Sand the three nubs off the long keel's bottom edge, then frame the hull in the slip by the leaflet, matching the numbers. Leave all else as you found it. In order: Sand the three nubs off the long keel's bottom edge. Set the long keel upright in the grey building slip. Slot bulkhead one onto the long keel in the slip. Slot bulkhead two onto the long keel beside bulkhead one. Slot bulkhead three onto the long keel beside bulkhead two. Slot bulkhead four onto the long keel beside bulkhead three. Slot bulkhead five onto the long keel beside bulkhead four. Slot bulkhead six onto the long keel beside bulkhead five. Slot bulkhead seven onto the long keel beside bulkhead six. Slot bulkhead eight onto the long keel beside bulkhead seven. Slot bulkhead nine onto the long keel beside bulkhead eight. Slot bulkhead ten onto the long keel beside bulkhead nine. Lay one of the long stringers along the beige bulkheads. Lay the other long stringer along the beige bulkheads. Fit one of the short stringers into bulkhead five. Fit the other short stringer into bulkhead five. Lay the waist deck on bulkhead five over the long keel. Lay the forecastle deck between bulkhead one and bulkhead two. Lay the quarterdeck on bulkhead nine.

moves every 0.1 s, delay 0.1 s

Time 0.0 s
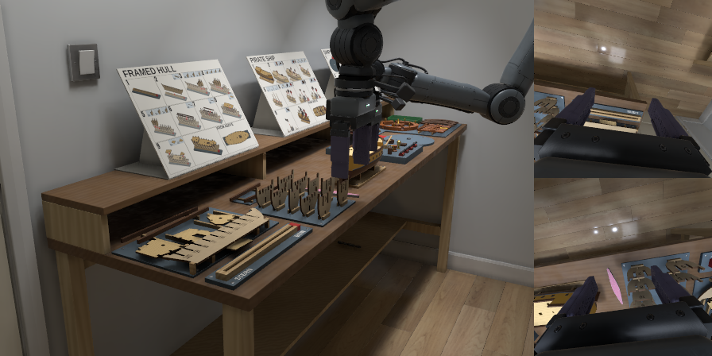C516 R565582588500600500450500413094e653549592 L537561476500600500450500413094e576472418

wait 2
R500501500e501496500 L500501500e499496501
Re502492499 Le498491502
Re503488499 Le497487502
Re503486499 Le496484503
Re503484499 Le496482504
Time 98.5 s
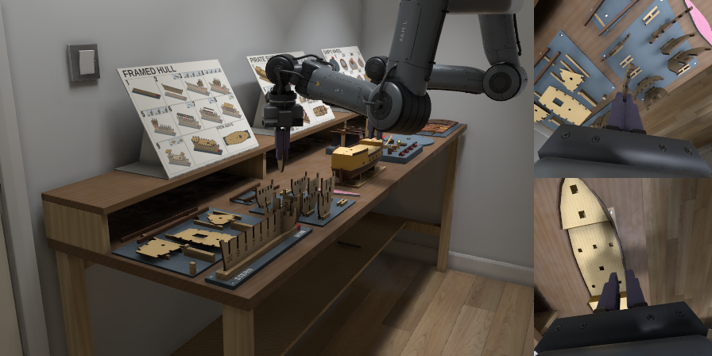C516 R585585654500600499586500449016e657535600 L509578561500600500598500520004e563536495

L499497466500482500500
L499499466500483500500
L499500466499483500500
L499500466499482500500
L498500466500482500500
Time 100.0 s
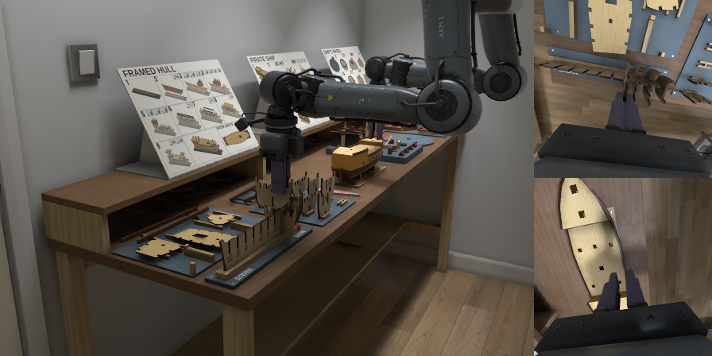C516 R585585654500600500586500449016e657535600 L507587515501600500551500586004e582535485

hold
hold
hold
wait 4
L500504500
L501508500501501500500
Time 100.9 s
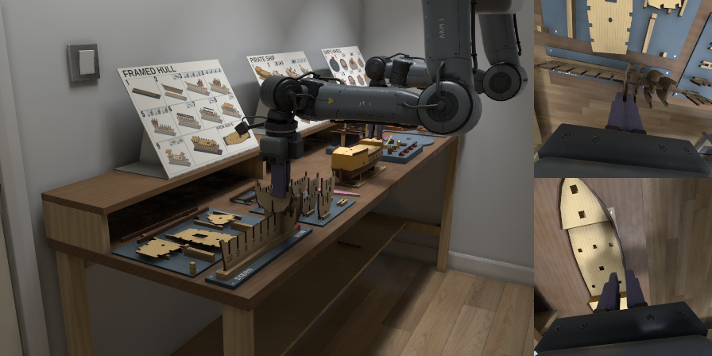C516 R585585654500600499586500449016e657535600 L507587515500600500551500586004e582535485

L501512501
L500514501500500500500
L499513500
L500510500
L500508500
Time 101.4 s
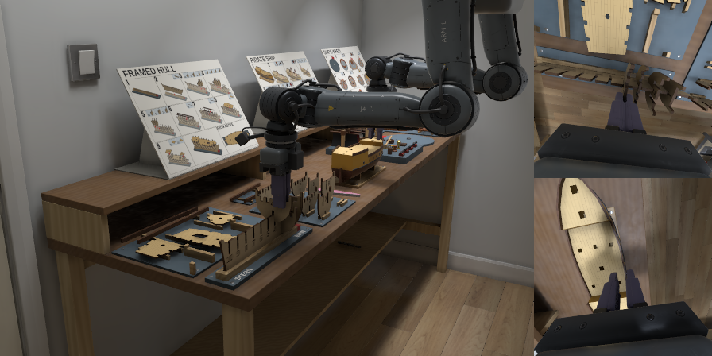C516 R585585654500600500586500449016e657535600 L507594515501600500552499586004e586537494

L500508500
L500512499
L500514500
L500512500
L500508500
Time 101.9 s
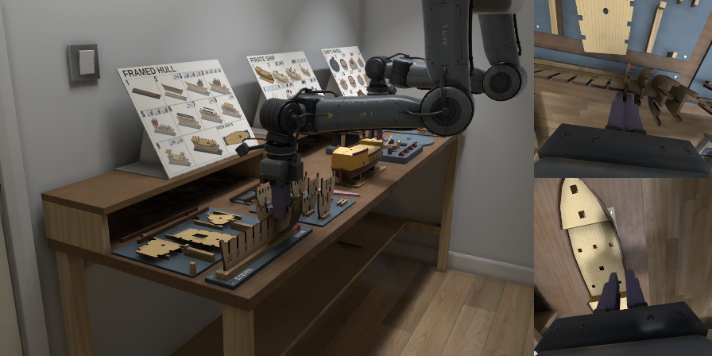C516 R585585654500600500586500449016e657535600 L507600515501600501552499586004e587538504

L500504500
hold
hold
L500500500500500500512
hold
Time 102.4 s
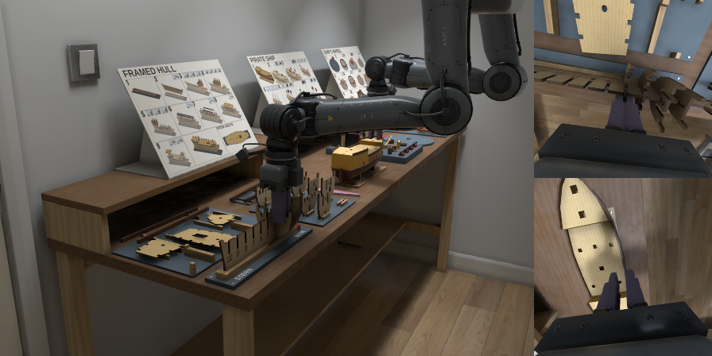C516 R585585654500600500586500449016e657535600 L507601515500600500552500586004e588538506

hold
hold
hold
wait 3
L499486500
L500472501
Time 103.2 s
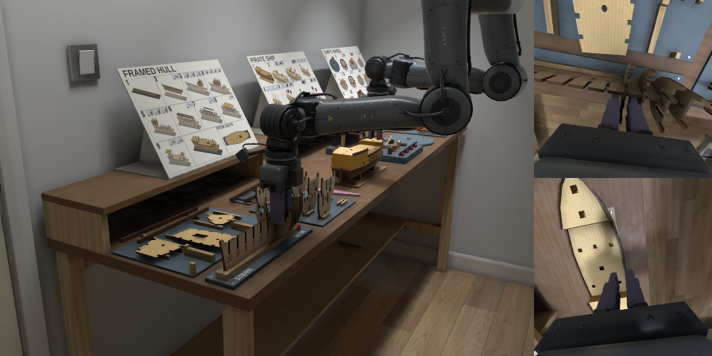C516 R585585654500600500586500449016e657535600 L507601516501600501552499586016e587538502

L501467503500503500500
L504470511500507500500
L506480515500513499500
L507491515500517499500
L507497517501518500500
